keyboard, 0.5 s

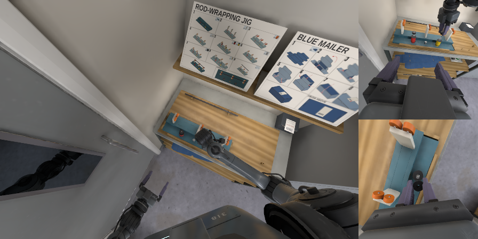R 179 814 151, 29 96 2, 6 0 -100, 26. L -111 757 -49, 47 42 78, 86 0 -51, 94. Base. Camera 957, 0 93 36, 100 0 0

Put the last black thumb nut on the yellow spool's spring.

R> d15 f8 w2 x11
